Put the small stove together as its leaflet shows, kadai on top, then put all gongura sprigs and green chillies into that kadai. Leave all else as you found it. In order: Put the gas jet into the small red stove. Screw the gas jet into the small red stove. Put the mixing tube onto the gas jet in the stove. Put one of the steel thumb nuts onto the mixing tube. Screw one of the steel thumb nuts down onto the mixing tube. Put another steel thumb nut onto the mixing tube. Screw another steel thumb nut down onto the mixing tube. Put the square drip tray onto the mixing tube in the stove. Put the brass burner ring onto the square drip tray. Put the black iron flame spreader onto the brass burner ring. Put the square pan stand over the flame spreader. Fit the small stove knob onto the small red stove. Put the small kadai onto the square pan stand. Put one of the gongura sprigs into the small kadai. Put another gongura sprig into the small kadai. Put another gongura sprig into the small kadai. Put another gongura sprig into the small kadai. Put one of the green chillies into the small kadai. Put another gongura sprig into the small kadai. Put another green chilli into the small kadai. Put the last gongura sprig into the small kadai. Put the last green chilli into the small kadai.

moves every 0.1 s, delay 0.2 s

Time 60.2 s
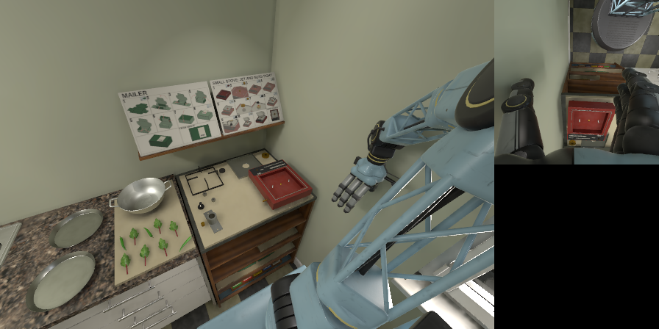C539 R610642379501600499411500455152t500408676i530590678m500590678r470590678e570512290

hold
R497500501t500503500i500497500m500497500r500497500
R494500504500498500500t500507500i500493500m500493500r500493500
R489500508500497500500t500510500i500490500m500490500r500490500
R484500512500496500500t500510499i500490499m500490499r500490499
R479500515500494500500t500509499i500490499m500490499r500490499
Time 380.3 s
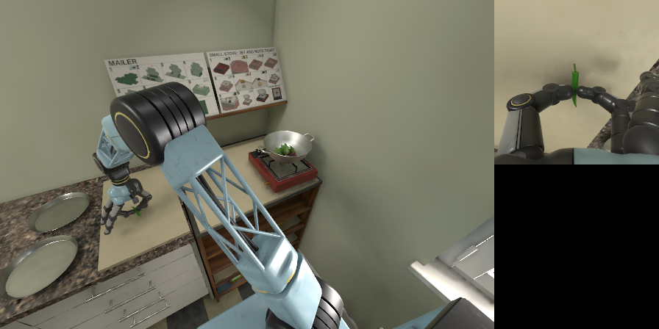C539 R377667375495600495432493427003t500483657i530614665m500510660r470612666e462536325

hold
hold
R510491505500502501500
R522480509500503502500
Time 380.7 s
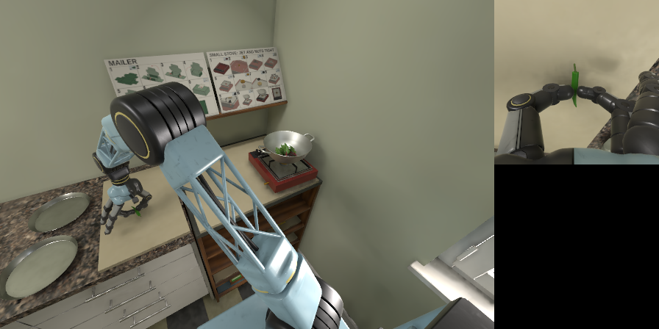C539 R377667375495600495432493427003t500483657i530613666m500510660r470612666e462536325

R537468516500506503500
R547465520500507504500
R555464523500509504500e544472490
R559466524499510505500e544474488
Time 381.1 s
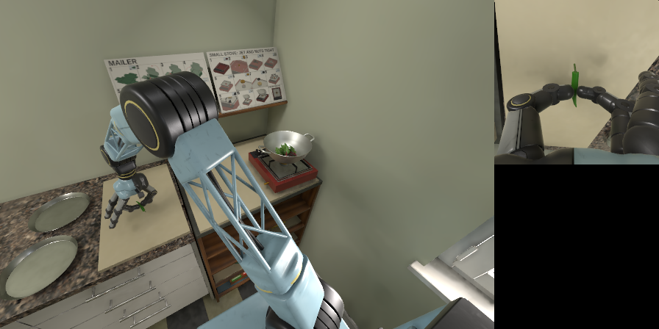C539 R385659379492600496429491431003t500483657i530613666m500510660r470612666e470530323

R560468525499510505500
R561471527499510505500
R562472527499510506500
R562472526499510506500
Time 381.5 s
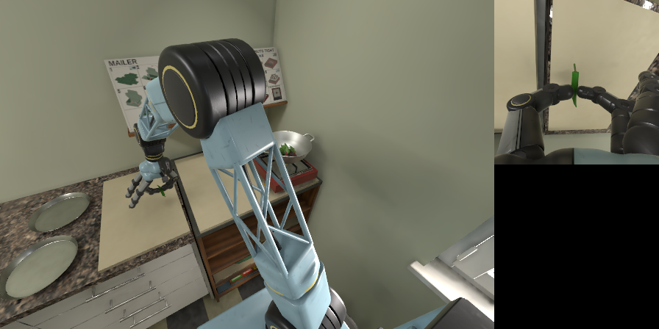C539 R409645389484599497421485441003t500483657i530612667m500510660r470612666e489519319

R562472526498511505500
R561472526498511505500
R561473527498510506500
R562473526498510506500
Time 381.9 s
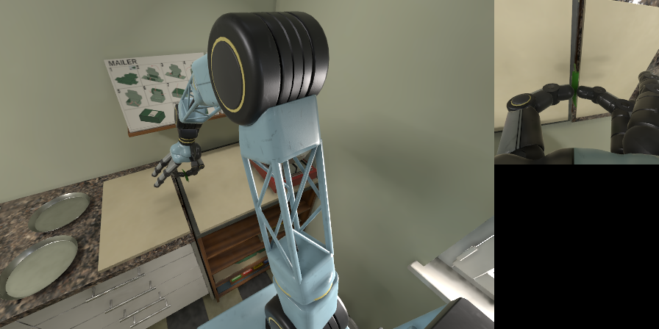C539 R434633400475597499414477454003t500483657i530612667m500510660r470612666e506513314

R562473526498510505500
R562474526497510505500
R563477527497509505500
R564480528497509505500
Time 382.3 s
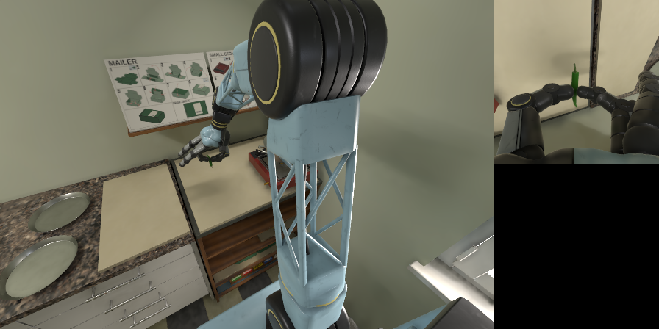C539 R460622412466594501411468468003t500483657i530612667m500510660r470612666e517510311

R565484528497509504500e508503512
R565487528497508503500
R564491528497508502500
R566494528497507502500
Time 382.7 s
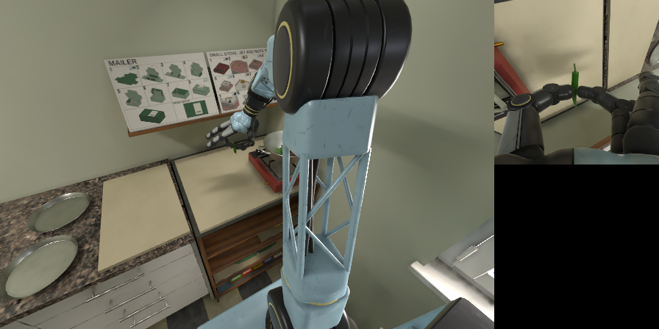C539 R487613423459591502410460481003t500483657i530612667m500510660r470612666e523510313

R566498528497507501500
R566500529497507500500
R565502529497506500500
R564505527497506500500
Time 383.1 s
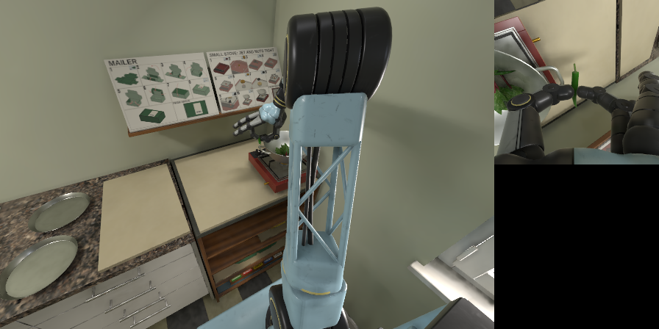C539 R511610433457590502410457491003t500483657i530612667m500510660r470612666e527513324

R553513523498505500500e513517534
R540521517499504500500e510516528
R525528511499503500500e507513522
R515532507500502500500m500497499
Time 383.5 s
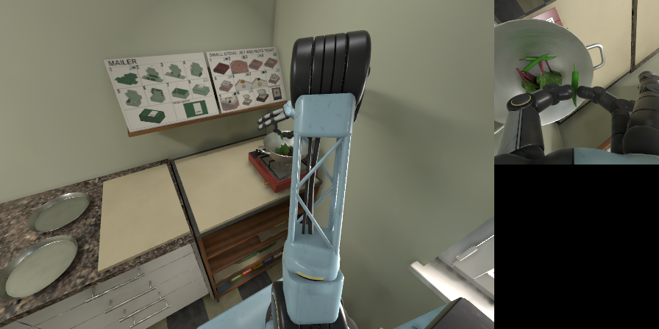C539 R540612446456590502410456502003t500483657i530612667m500510660r470612666e533520339

R508532504t500501500m500499500
R503529501t500499500m500501500
R500517500
Rt500499500
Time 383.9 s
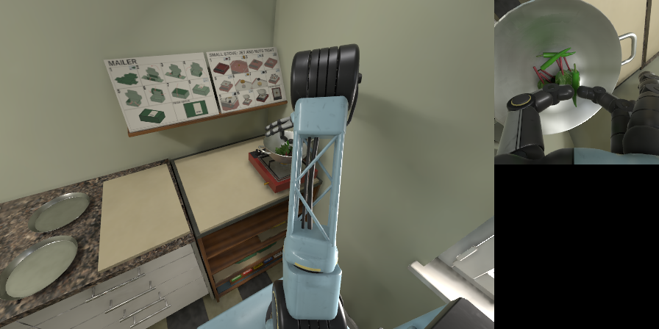C539 R548625450456590502410456505003t500483657i530612667m500510660r470612666e536525347

Rt500498500m500501500
Rt500496500m500503500
Rt500493500i500504497m500509500r500504497
Rt500495500i500508494r500508494
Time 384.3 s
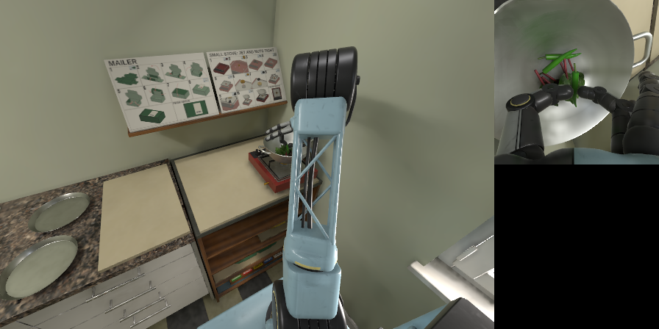C539 R548629450456590503410456505006t500482658i530612667m500512660r470612666e536526348

Ri500509493m500506500r500509493
R500499500t500499500i500507494r500507494
Ri500505496r500505496
hold
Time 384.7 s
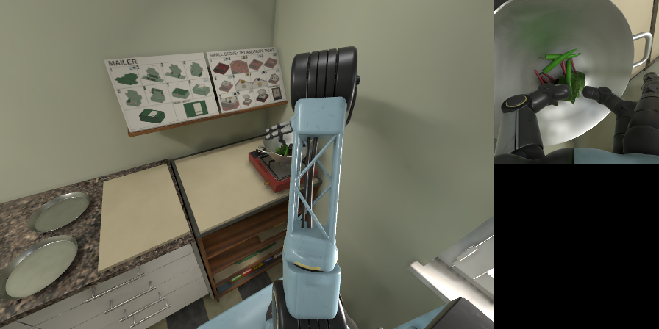C539 R548629450456590503410456505019t500477658i530618663m500519660r470618662e536526348

Rt500501500
R500498500t500500501m500501500
R500486499t500496500m500505500
R500471499t500492500m500508500
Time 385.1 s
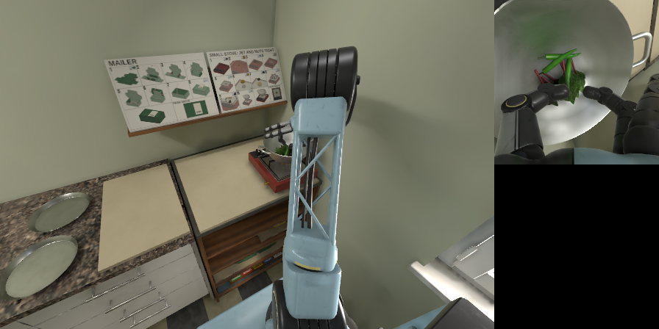C539 R548629450456590503410456505021t500476658i530625657m500521660r470624657e536526348

R500459496t500490500i500500499m500511500
R501455492499500499500t500489502m500511502
R503457479499500496500t500488508i500501499m500511508
R504460465499500493500t500491508m500509508
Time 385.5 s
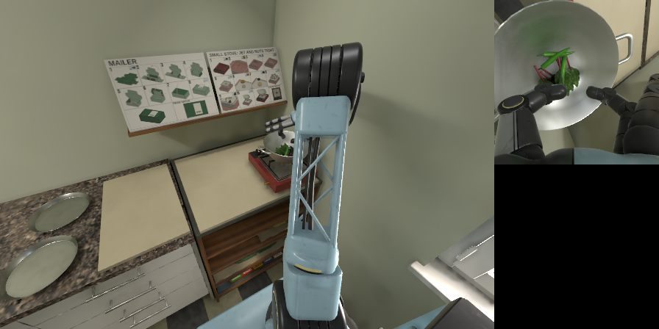C539 R548618449456590503410456505035t500470658i530624658m500528660r470624657e536524344

R505465450499500491500
R507471445499500490500
R506478450499500491500t500498502
R505483460498500493500t500499500
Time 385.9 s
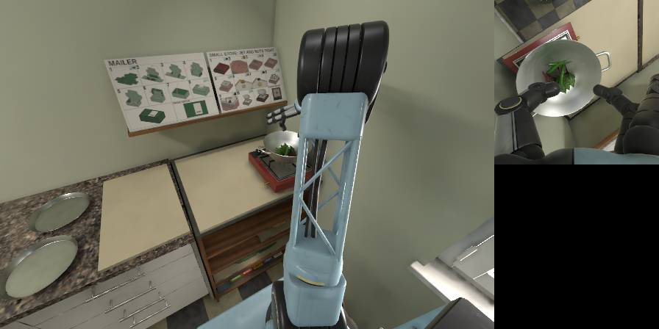C539 R550602436464593503407464506059t500458665i530625657m500540668r470624657e534515328

R503490476498499496500t500500499
R502497491
R501501499499500499500
hold
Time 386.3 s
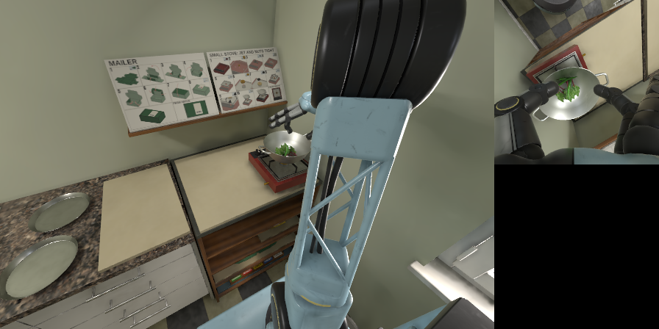C539 R552594419474596502404474506061t500457667i530625657m500541669r470624657e533509310

hold
hold
hold
hold
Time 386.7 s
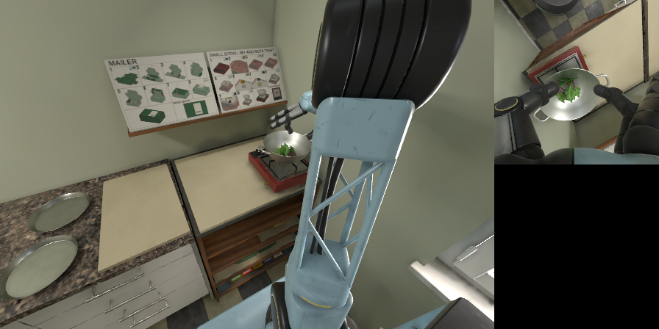C539 R552594419474597502404474506060t500457666i530625657m500541669r470624657e533509310

hold
hold
hold
hold
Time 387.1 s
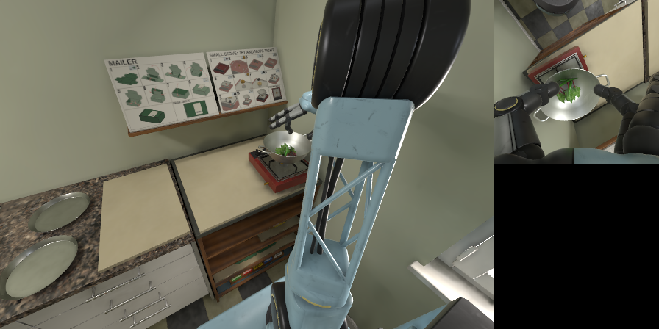C539 R552594419474597501404474506060t500457666i530625657m500541669r470624657e533509310

hold
hold
hold
hold
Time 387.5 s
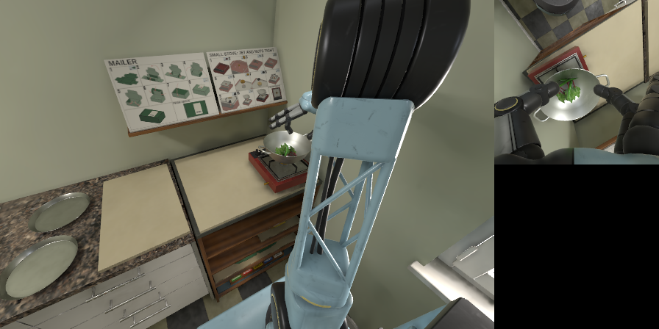C539 R552594419474597501404474506060t500457666i530625657m500541669r470624657e533509310

done
